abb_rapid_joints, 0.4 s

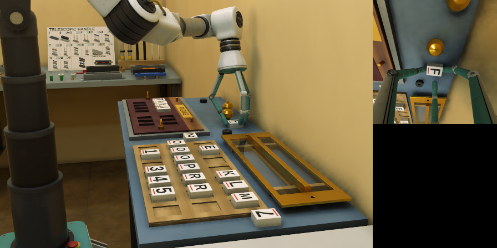R joints 35 21 -53 79 27 -100 74, 566 -243 20, -2 -31 -95, 83 -54 15, 43, tips 0 -30 199, 24 15 199, -22 12 199. Torso joints 525. Base. Camera 26 -1263 360, 34 90 -29, 94 -35 0
MoveAbsJ [34.9,21.5,-52.7,78.7,26.6,-100.2,74.1], vmax, fine, tool0;
g_MoveTo 42.7;
Set_thumb [0.0,-30.5,199.1];
Set_index [23.7,15.0,199.2];
Set_middle [-21.6,12.2,198.5];
Set_torso [524.8];
Set_base [0.0,0.0,0.0];

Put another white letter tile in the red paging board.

MoveAbsJ [34.7,22.5,-50.9,85.3,27.1,-106.1,75.1], vmax, fine, tool0;
g_MoveTo 25.5;
Set_thumb [0.0,-24.1,198.1];
Set_index [18.7,8.3,197.5];
Set_middle [-18.9,11.0,197.9];
